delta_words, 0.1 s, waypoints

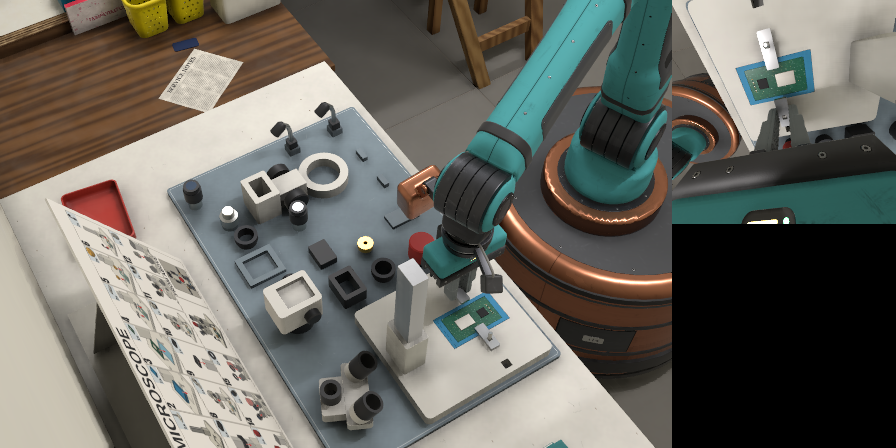R 159 1118 707, 0 100 0, -86 0 -52, 15. Camera 1183, -1 80 59, 100 2 0

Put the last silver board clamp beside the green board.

R down 2 tipaway 0 close 15
